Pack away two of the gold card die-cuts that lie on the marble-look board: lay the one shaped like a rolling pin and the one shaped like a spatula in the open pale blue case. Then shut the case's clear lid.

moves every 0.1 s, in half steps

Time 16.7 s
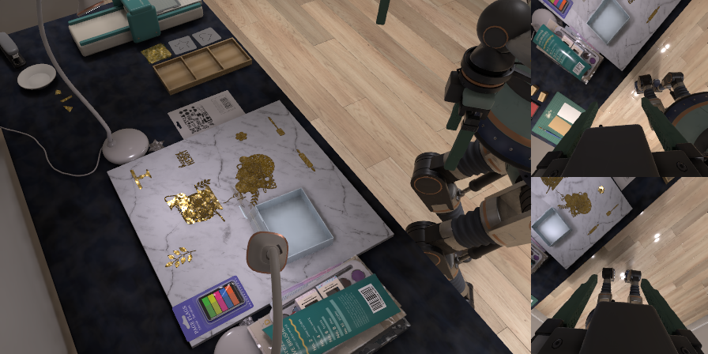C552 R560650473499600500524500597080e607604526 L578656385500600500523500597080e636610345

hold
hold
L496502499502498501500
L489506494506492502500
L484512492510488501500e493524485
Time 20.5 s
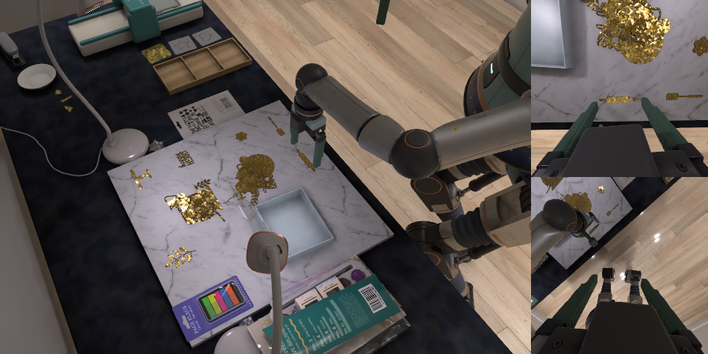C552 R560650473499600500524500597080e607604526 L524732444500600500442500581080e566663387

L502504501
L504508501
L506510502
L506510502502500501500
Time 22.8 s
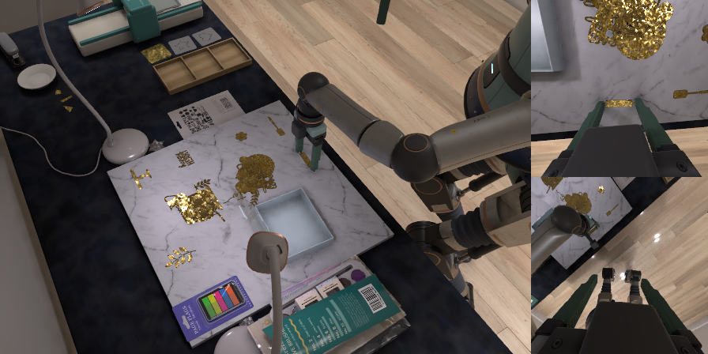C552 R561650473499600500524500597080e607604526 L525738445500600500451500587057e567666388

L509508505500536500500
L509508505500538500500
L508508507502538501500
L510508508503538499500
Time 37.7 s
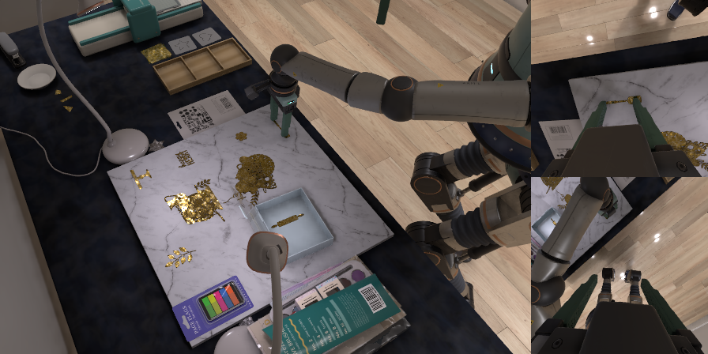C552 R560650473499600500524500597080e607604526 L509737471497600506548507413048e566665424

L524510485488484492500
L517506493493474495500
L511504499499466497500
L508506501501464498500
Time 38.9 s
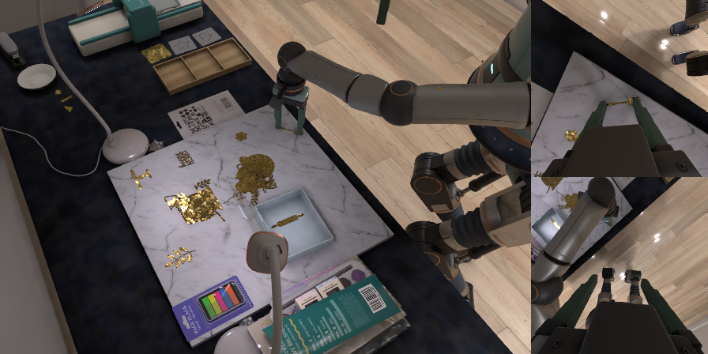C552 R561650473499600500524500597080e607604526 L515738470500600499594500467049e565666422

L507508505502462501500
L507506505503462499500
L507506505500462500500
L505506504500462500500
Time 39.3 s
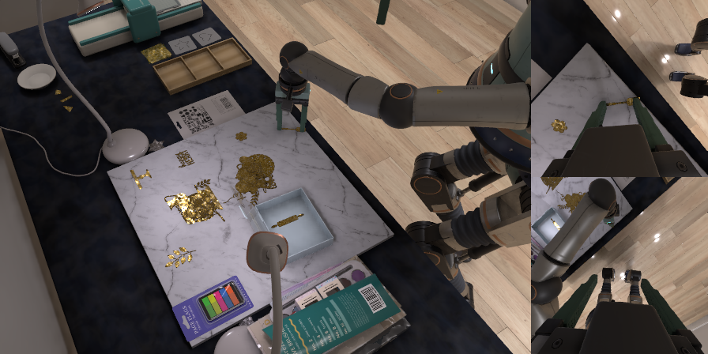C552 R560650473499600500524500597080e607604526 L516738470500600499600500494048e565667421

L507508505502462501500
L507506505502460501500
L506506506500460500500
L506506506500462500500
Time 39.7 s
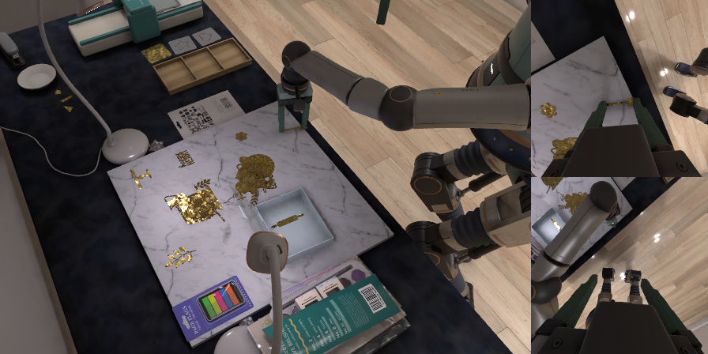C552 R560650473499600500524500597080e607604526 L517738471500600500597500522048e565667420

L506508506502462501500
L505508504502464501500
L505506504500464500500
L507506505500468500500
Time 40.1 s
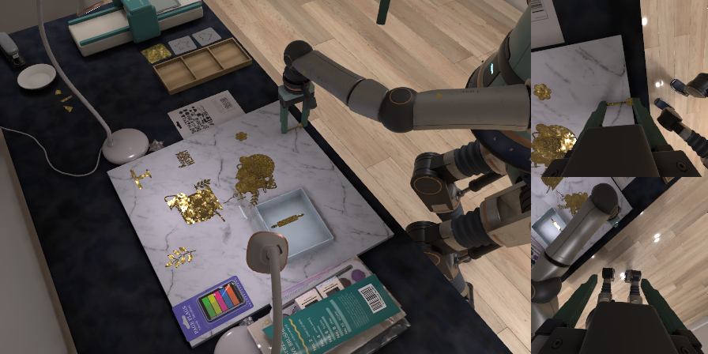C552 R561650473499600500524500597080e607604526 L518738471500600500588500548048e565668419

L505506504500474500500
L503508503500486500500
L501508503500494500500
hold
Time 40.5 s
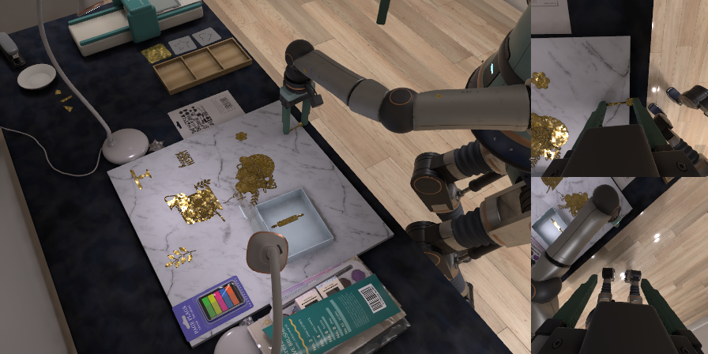C552 R561650473499600500524500597080e607604526 L519738472500600499581500558049e565668419

hold
hold
L503496503500484500500
L505488504500466500500
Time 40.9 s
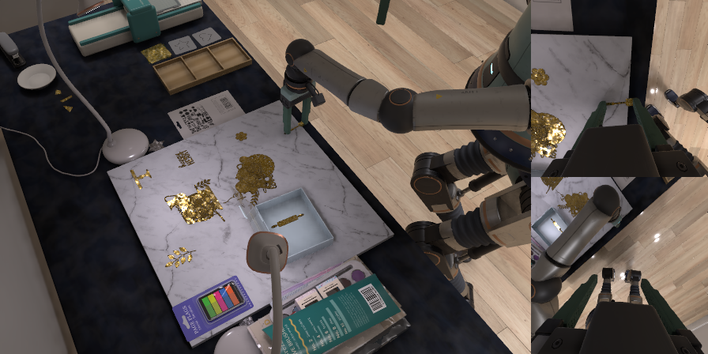C552 R560650473499600500524500597080e607604526 L519738472500600499576500565049e565668419

L506488506502442501500
L510494508502424501482
L512500508500416500500
L511500510501414498500
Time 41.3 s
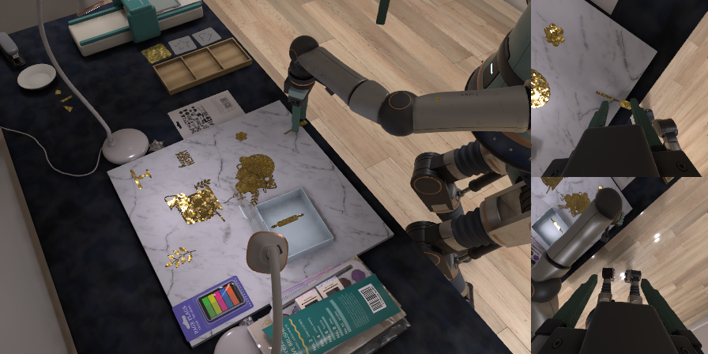C552 R560650473499600500524500597080e607604526 L521737474500600500530500595035e566669418

L511500510501414498500e502500501
L512500508500414500500
L511500510500414500500
L512500508501416498500
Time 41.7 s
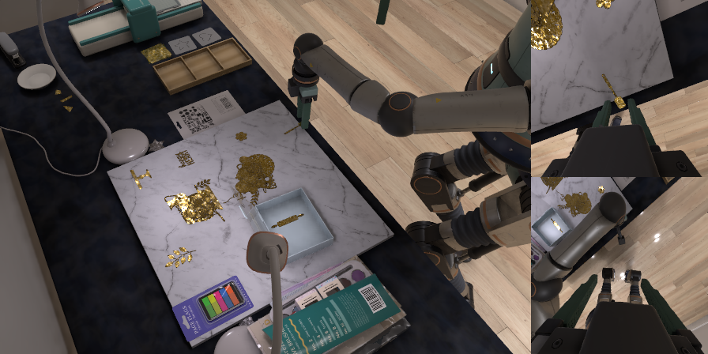C552 R560650473499600500524500597080e607604526 L524736476500600500468500595031e566670418

L508500507500434500500
L504500506500456500500
L503500503500476500500
L502500501500490500500
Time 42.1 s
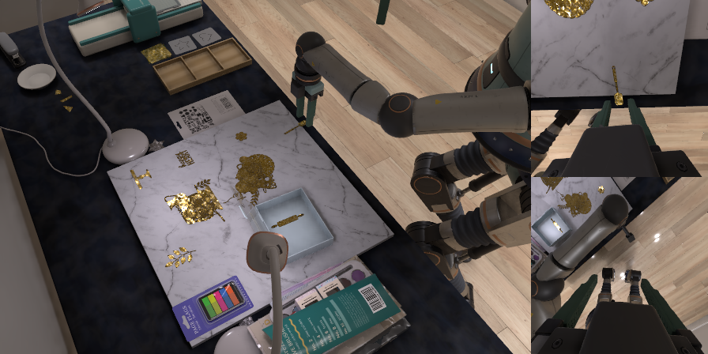C552 R560650473499600500524500597080e607604526 L525736477500600500442500581031e566671419

hold
hold
hold
L500502500500498500500
L500506500
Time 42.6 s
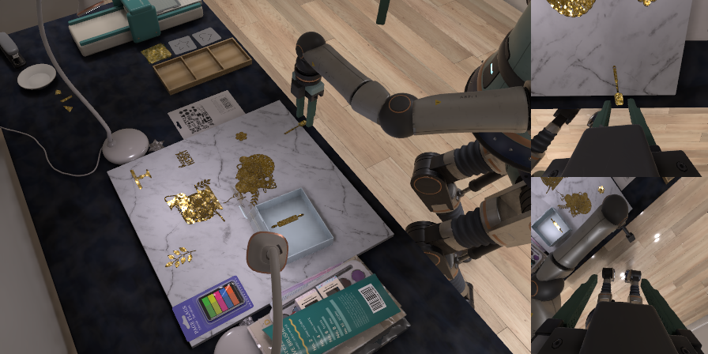C552 R560650473499600500524500597080e607604526 L525737477500600500441500580031e566671419

L500510500500498500500
L500512500
L500512500
L502508501
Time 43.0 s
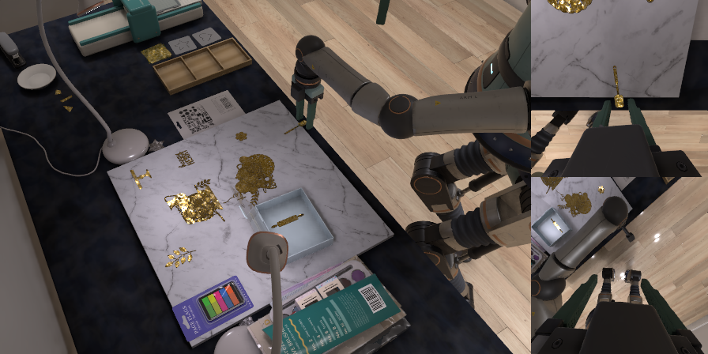C552 R560650473499600500524500597080e607604526 L525739477500600500440500580031e567673419

hold
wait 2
L498500499500500500491
hold
L499500502
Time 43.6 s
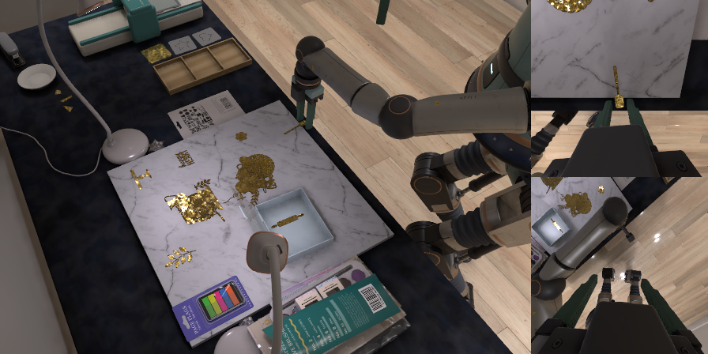C552 R560650473499600500524500597080e607604526 L525739477500600500440500580022e567673419

hold
L500500500500500500492
hold
hold
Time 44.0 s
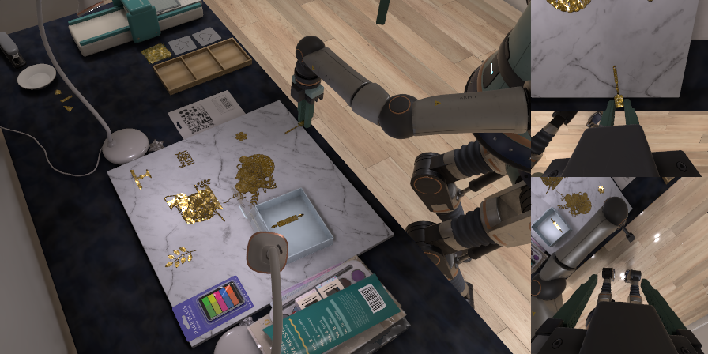C552 R560650473499600500524500597080e607604526 L525739477500600500440500580016e567673419

hold
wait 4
L500478494500502500500
L500454483e489474471
L500440458500504500500
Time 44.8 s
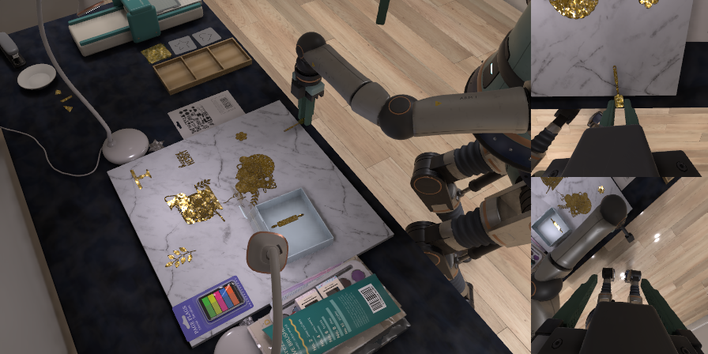C552 R560650473499600500524500597080e607604526 L525734475500600500441500581016e566670416

L500444432500506500500
L500464409500506500500
L500484396501506498500
L501496394501506498500
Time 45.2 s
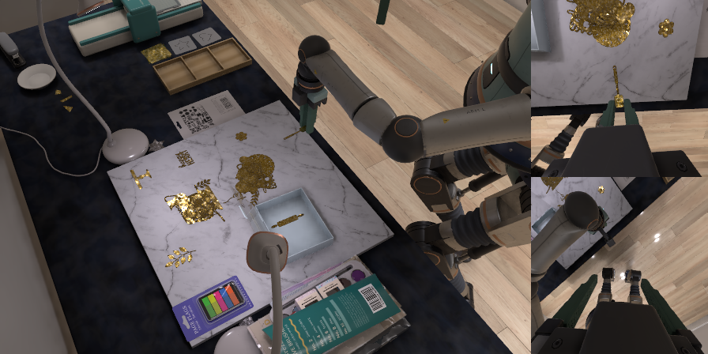C552 R560650473499600500524500597080e607604526 L525726457500600501445499583016e565668398

L499498392
L501498392498504499500
L499496392498506499500e529488415
L499498394500506500500e532484420
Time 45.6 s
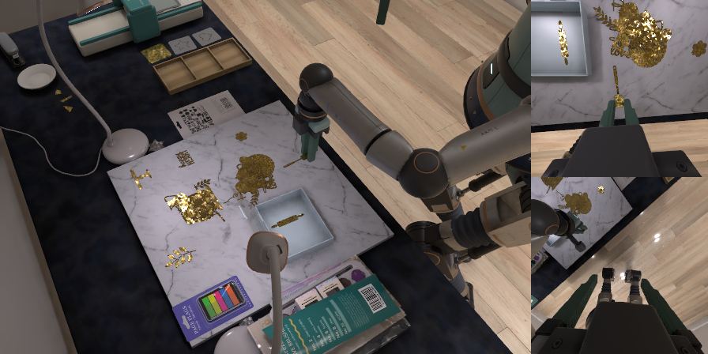C552 R560650473499600500524500597080e607604526 L525725434500600500448499585016e570667378

L498498396501506498500
L500500396499506497500
L500502396498506499500
L499508394
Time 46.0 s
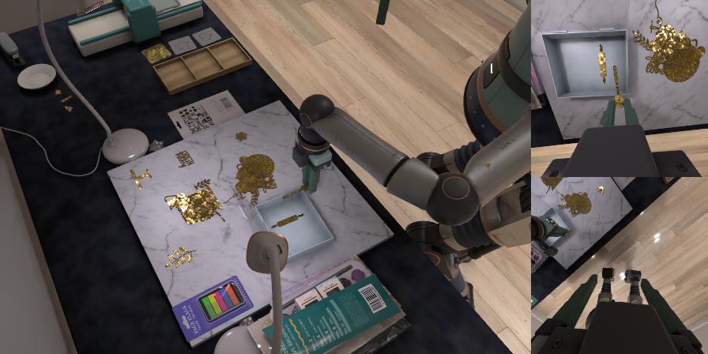C552 R560650473499600500524500597080e607604526 L524725411500600500452500587016e578665363

L499516398500504500500
L500520422500504500500
L499516449500504500500
L499510472
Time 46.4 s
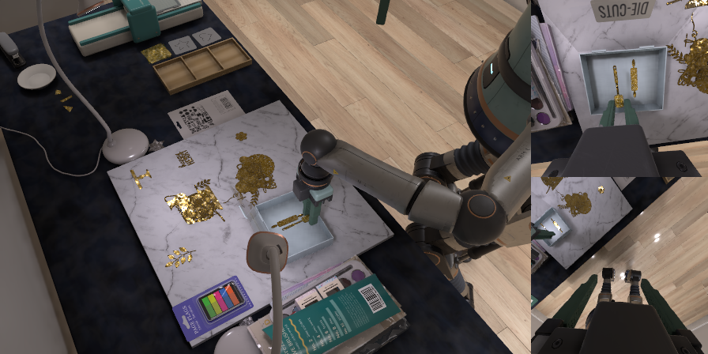C552 R560650473499600500524500597080e607604526 L524729394500600501454499589016e585664355

hold
L501502498
hold
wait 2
L499508502
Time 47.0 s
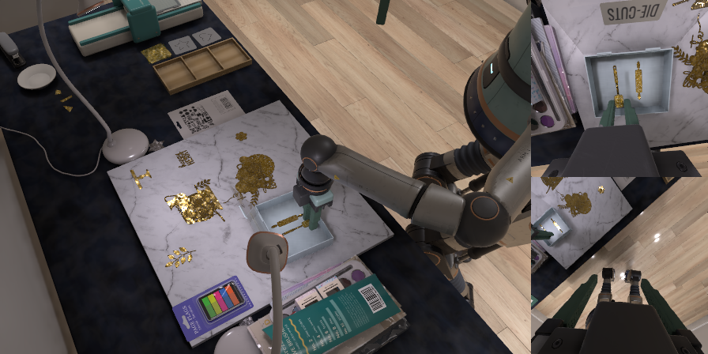C552 R560650473499600500524500597080e607604526 L524729392500600500454500589016e585664355

L499516502
L500526500498500499500
L498530499
L500528500
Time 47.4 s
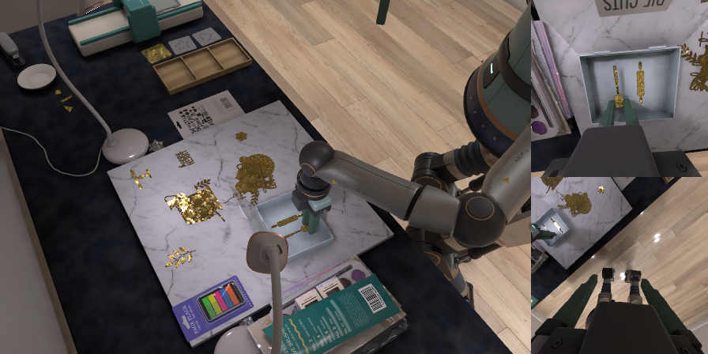C552 R560650473499600500524500597080e607604526 L524735392500600500454500589016e585666356

L500520500
L500510500
L500504500500500500507
hold
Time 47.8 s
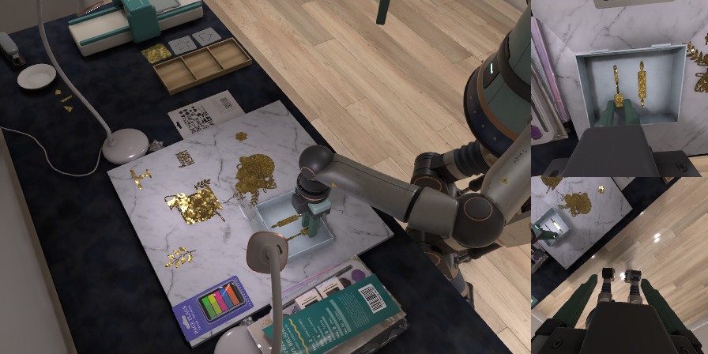C552 R560650473499600500524500597080e607604526 L524737392500600500454501589022e585667356

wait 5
L500498500
hold
hold
hold
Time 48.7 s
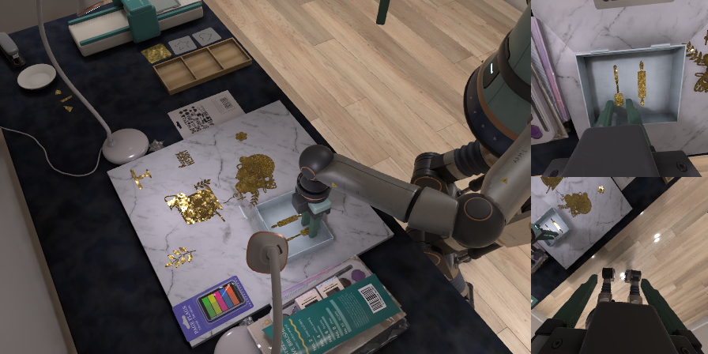C552 R560650473499600500524500597080e607604526 L524737392500600500454500589023e585667356

L501478498
L499452497499504502540e501476492
L487428495494522504540
L477420494487544508540
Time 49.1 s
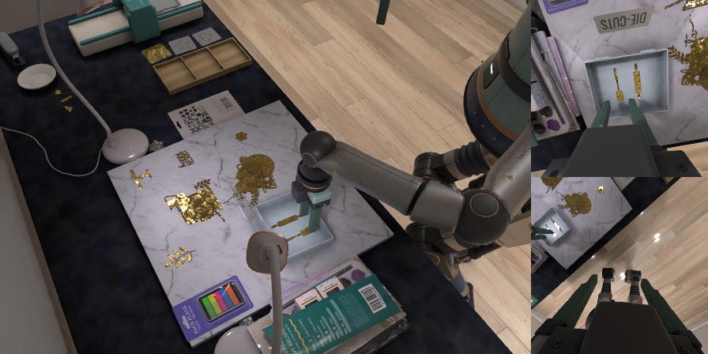C552 R560650473499600500524500597080e607604526 L522726392498600497464502593038e585663355

L464424494482564511533
L456430491476576513500
L453436488476580513500
L451438489476582513500
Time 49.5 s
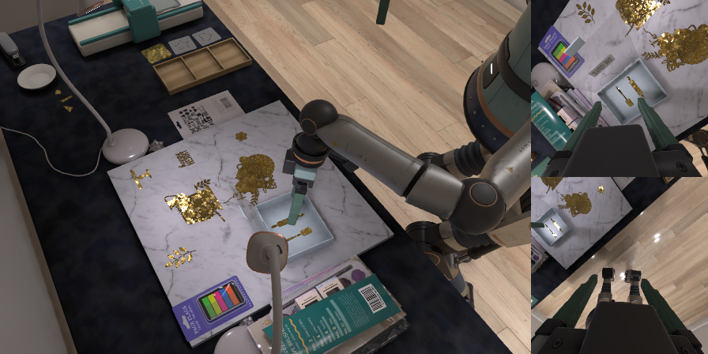C552 R560650473499600500524500597080e607604526 L513710390483598486519517597066e582658357

L451444489475580512500
L446452485472580514500e498476499
L441466480469578510500
L441476475467574510500
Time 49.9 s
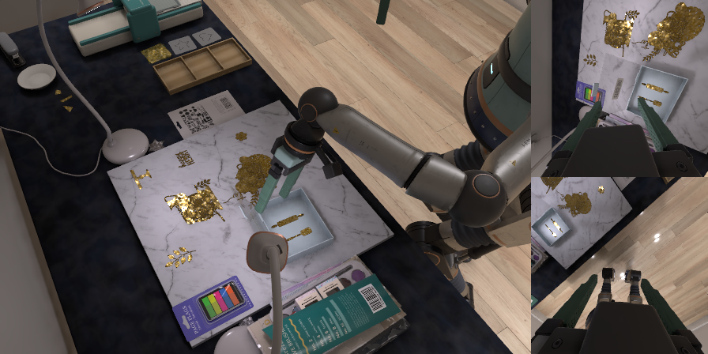C552 R560650473499600500524500597080e607604526 L501701386466592481566538565066e581654358

L450488480470560507500
L465494484480540504500
L480498491489522502500
hold
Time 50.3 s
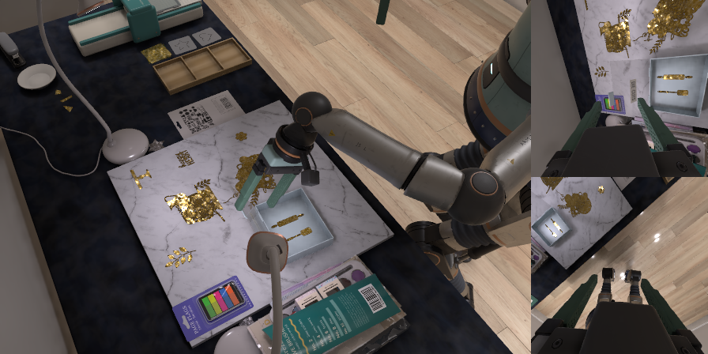C552 R560650473499600500524500597080e607604526 L495700383458588479579547540066e580654358

L498502499499502502500
hold
L500500500500500500500
hold
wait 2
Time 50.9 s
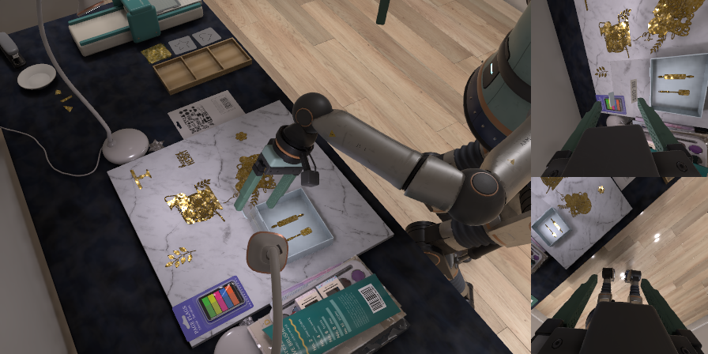C552 R560650473499600500524500597080e607604526 L494700383458588479579547540066e581654358

L496514499
L490528499
L484542497
L482550496500498500500
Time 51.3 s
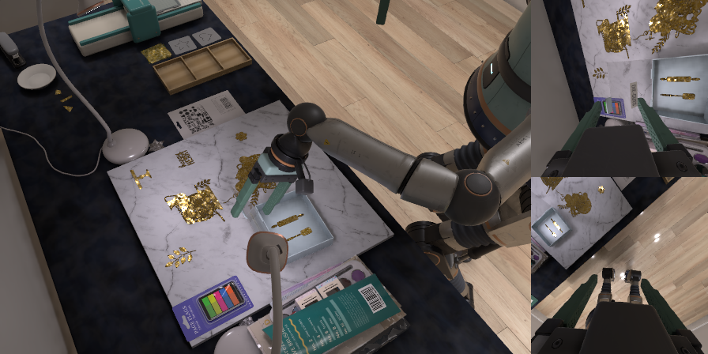C552 R560650473499600500524500597080e607604526 L492707382458588479579547540066e580656359

L487546495
L491538497
L496526499497500503500
L502516501495500509500
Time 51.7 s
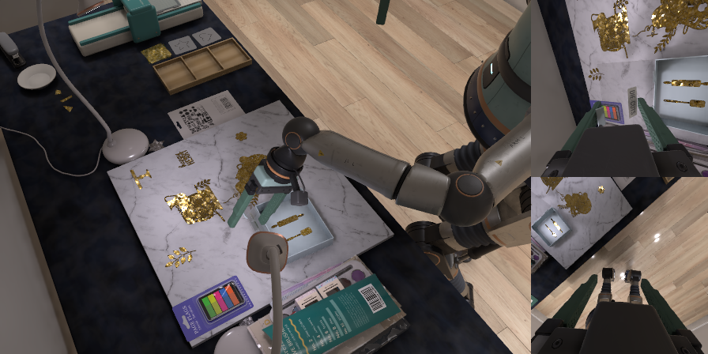C552 R560650473499600500524500597080e607604526 L490714382457587477577549540066e579659361

L509502503489500519500
L517492506486500529500
L522492510483500532500
L522494510483500532500
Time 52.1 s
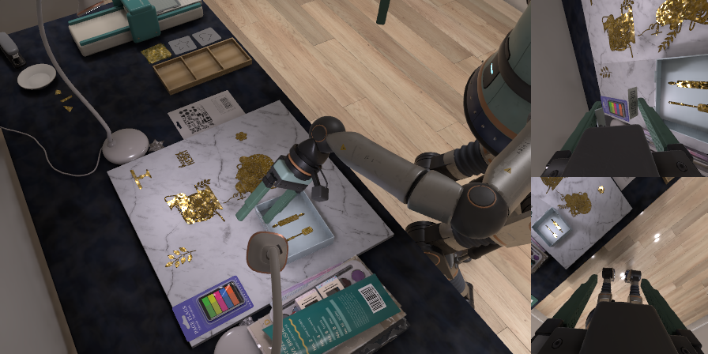C552 R560650473499600500524500597080e607604526 L494712384439573468565568533067e583660356

L521496512482500534500
L523498512482500534500
L526502511482500534500
L526506511483500532500e501514503
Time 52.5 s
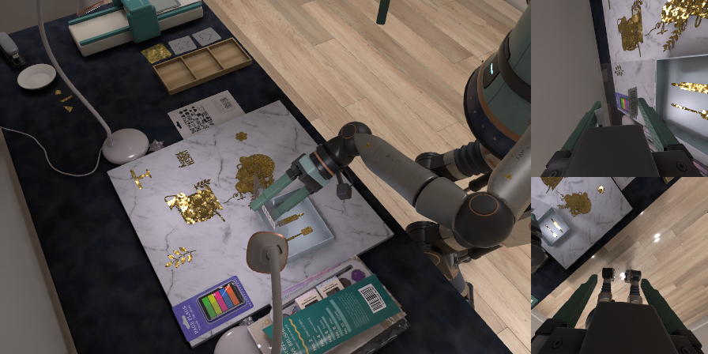C552 R561650473499600500524500597080e607604526 L499710386423549460544587522067e586663354

L535512516486500529500
L542518521488500521500
L550528526499500502500
L552532527508500482500
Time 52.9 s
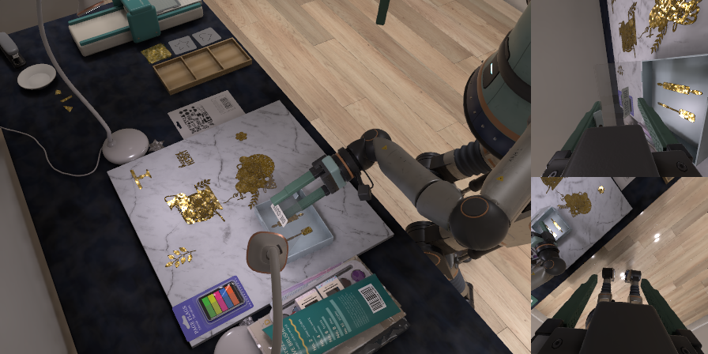C552 R560650473499600500524500597080e607604526 L508714391419541459536591519066e586667355

L549530523515500469500
L540524520518500466500
L534522518519500464500
L532522517517500464500
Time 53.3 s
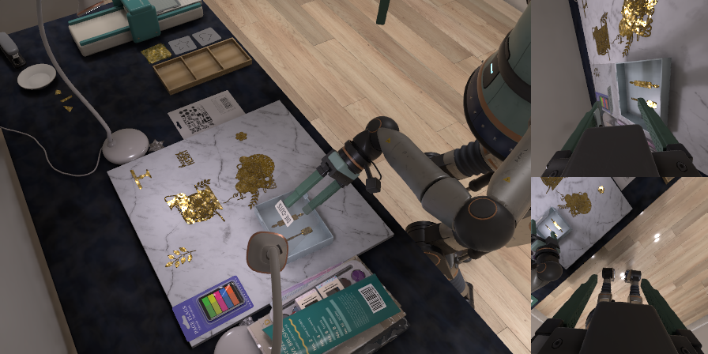C552 R560650473499600500524500597080e607604526 L517720395432564465557576529066e587665353

L530518517516500465500
L529516514518500466500
L525516513519500464500
L520516509518500466500
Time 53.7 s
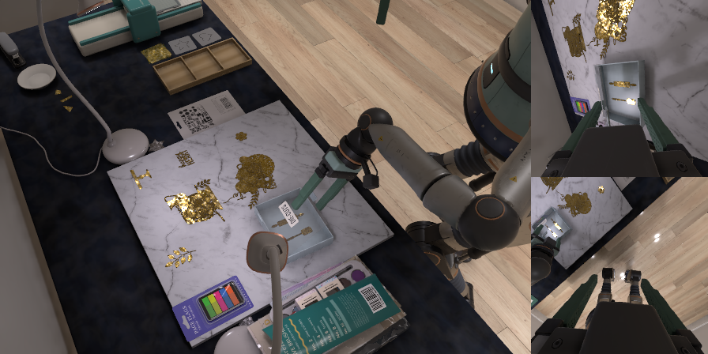C552 R560650473499600500524500597080e607604526 L523723399451584475575555538066e588663352

L518516510518500466500
L518518508517500464500
L514520509516500465500
L513522506517500468500
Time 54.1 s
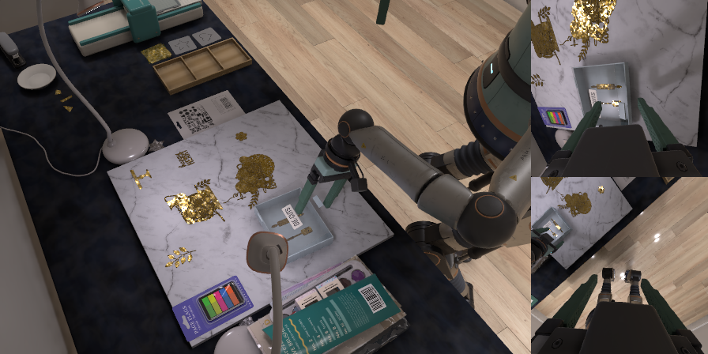C552 R560650473499600500524500597080e607604526 L526727400475596487585528544066e587662353

L509518505513500475500
L506514502508500482500
L502508501
hold
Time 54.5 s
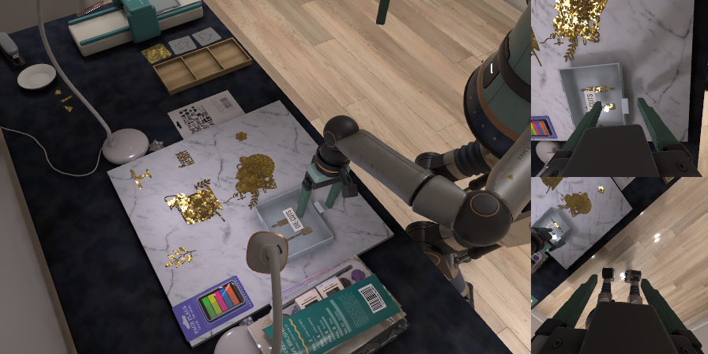C552 R560650473499600500524500597080e607604526 L527730401486599492588516545066e585663354

L500500500
hold
hold
L500504500
L500510500
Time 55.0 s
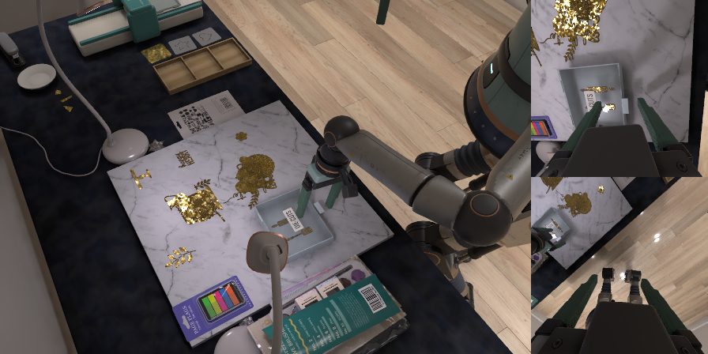C552 R560650473499600500524500597080e607604526 L527730401485599492588517545066e585663354

L500512500
L500514500
L500518500501500498500
L501522498
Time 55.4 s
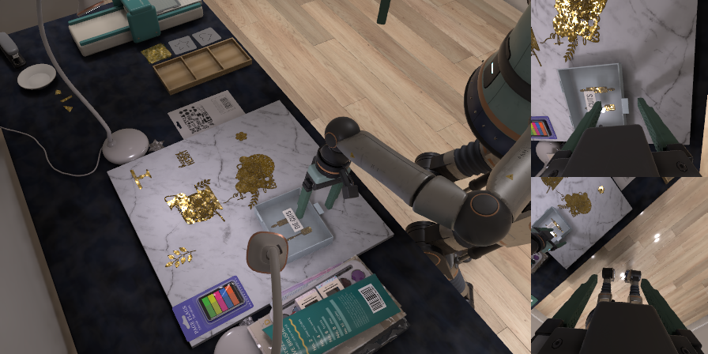C552 R561650473499600500524500597080e607604526 L527731401484598492587518545066e585663355

L501526498
L503530499
L503534499
L503534499
